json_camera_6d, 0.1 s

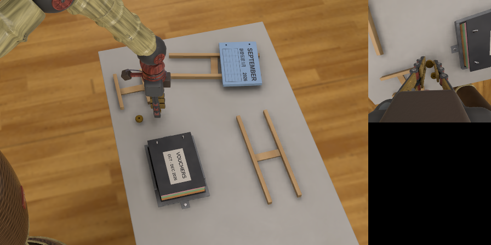R -83 -44 1715, 2 55 84, -2 84 -55, 23. Base. Camera 1455, -1 -55 -83
{"arm": {"position": [-0.083, -0.044, 1.715], "rotation": [1.000, 0.003, -0.027, -0.017, 0.837, -0.547], "gripper": 0.023}, "base": [0.000, 0.000, 0.000]}

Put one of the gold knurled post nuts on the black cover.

{"arm": {"position": [-0.083, -0.043, 1.684], "rotation": [0.989, -0.144, 0.027, 0.137, 0.838, -0.528], "gripper": 0.014}, "base": [0.000, 0.000, 0.000]}
